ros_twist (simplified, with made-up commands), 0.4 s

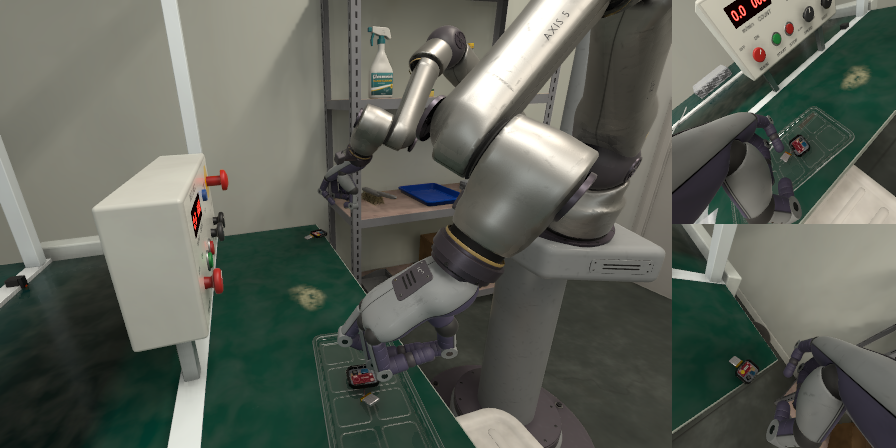R 526 44 73, -6 -3 -100, 72 -69 -2, 13, tips 17 26 114, 25 76 114, 6 36 98, -11 30 88. L 393 576 55, -13 -12 -98, -98 -15 14, 15, tips 17 -26 114, 26 -78 114, 6 -36 98, -11 -31 88. Camera 425 892 348, 13 -93 -35, -99 -13 -3

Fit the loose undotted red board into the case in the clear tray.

right_twist: {linear: {x: 0.000, y: 0.000, z: 0.000}, angular: {x: 0.00, y: 0.00, z: 0.00}}
right_gripper: {position: 0.013}
right_thumb: {thumb_x: 0.000, thumb_y: 0.000, thumb_z: 0.000}
right_index: {index_x: 0.000, index_y: 0.000, index_z: 0.000}
right_middle: {middle_x: 0.000, middle_y: 0.000, middle_z: 0.000}
right_ring: {ring_x: 0.000, ring_y: 0.000, ring_z: 0.000}
left_twist: {linear: {x: -0.042, y: 0.029, z: 0.034}, angular: {x: 0.03, y: 0.00, z: -0.01}}
left_gripper: {position: 0.015}
left_thumb: {thumb_x: 0.000, thumb_y: 0.000, thumb_z: 0.000}
left_index: {index_x: 0.000, index_y: 0.000, index_z: 0.000}
left_middle: {middle_x: 0.000, middle_y: 0.000, middle_z: 0.000}
left_ring: {ring_x: 0.000, ring_y: 0.000, ring_z: 0.000}
